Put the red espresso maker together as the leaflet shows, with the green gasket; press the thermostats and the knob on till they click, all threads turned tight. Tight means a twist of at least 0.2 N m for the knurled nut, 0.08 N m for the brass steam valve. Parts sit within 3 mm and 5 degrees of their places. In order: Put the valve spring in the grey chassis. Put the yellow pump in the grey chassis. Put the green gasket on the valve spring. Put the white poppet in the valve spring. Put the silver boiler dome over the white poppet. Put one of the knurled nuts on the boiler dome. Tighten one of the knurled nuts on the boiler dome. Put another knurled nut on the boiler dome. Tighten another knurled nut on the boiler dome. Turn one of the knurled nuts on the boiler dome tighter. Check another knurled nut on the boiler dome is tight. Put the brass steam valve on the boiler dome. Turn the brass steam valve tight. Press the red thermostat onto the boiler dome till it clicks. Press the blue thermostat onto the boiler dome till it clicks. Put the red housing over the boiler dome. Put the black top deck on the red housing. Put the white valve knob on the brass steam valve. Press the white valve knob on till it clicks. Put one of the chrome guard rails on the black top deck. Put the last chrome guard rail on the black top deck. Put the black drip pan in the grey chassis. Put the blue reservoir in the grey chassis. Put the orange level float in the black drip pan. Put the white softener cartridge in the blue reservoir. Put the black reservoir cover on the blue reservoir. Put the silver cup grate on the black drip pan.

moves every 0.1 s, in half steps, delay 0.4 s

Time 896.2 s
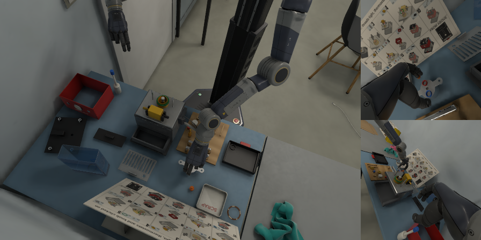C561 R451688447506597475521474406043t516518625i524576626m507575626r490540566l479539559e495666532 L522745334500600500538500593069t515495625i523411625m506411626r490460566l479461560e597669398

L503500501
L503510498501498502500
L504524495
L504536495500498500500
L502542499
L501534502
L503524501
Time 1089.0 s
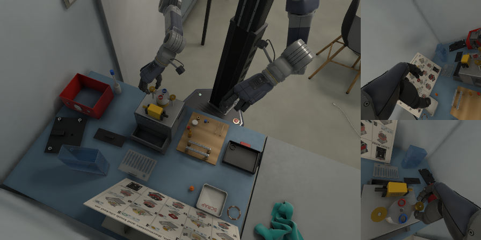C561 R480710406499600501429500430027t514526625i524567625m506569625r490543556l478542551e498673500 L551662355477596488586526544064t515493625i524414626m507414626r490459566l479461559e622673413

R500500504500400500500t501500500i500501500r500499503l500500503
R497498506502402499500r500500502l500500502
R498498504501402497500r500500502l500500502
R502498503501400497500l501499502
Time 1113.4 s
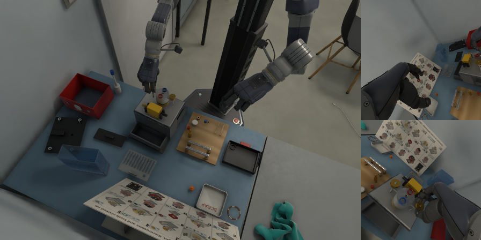C561 R481710407501600500456500410016t512531624i524560625m506565626r490540560l479539554e499673508 L551662355477597488586526544064t515493625i524414626m507414626r490459566l479461559e622673413

R497496502498534501500t512533485i496486494r500501498l500501499
Rl500501499
hold
Rt514534484r499502499
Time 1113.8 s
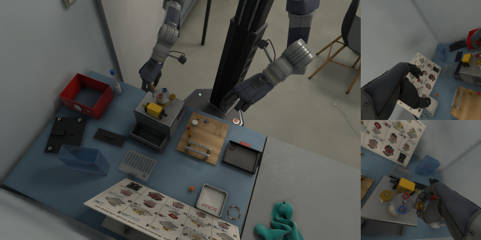C561 R481710407501600500426501432014t509532623i525558624m505565626r490541558l478540552e502674503 L551662355477597488586526544064t515493625i524414626m507414626r490459566l479461559e622673413

Rt511527490i497488496m499485494r500501500
Rt503510498i499496499m499495498
R499498503t499499500i500501500m500501500r500499500
Rt499498500i500502500m500502500r500499500
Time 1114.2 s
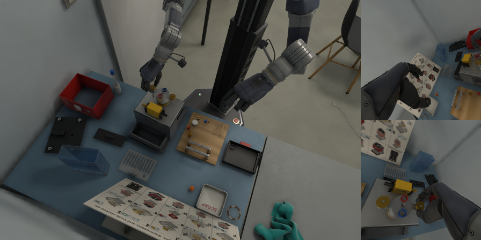C561 R481710407500600500423500436016t510532624i524559625m507565625r490542556l478541551e502674502 L551662355477597488586526544064t515493625i524414626m507414626r490459566l479461559e622673413

Rt500497500i500503500m500503500
R500500504502498499500t501497500i500504500m500504500
Rt504495500i500507500r500499504l500499504
R502498503500492500500t505497500m500501500l500499503
R502498503498482501500r500499507l501498506
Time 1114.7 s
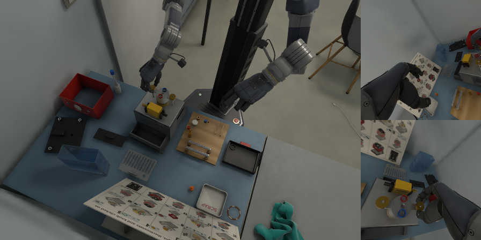C561 R480710407500600500423500436022t509528624i524562625m507567626r490541556l478541551e502674502 L551662355477597488586526544064t515493625i524414626m507414626r490459566l479461559e622673413

R502500503500458500500t503500500i499501500
R502500503500434500500r500500504l500500503e485496529
R500498504500424500500l500500502
R498498505500428500500r500500502l500500502
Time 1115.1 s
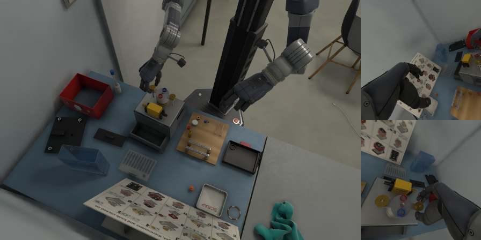C561 R480710407500600500426500432030t513524624i524568625m507570626r490540560l478540554e502674503 L551662355477597488586526544064t515493625i524414626m507414626r490459566l479461559e622673413

R499498503499456498500
R501500502499486498500
hold
hold
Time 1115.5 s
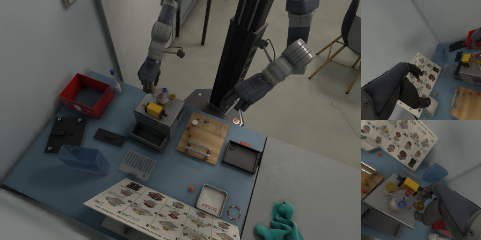C561 R481710407500600501467500406030t515524624i524569625m507569626r490540565l478539558e496672509 L551662355477596488586526544064t515493625i524414626m507414626r490459566l479461559e622673413

hold
hold
Rt500504500i500496500m500495499
Ri500495500m500494499
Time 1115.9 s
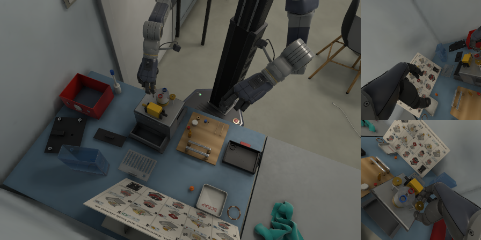C561 R480710408500600500479500402030t515524624i523569625m507569626r490540566l478539559e495672509 L551662355477597488586526544064t515493625i524414626m507414626r490459566l479461559e622673413

Rt500504500i500495500m500494500
Rt500504500i500495500m499500500
Ri500495500
R502498503500502500500t500499500i500497500m500501499
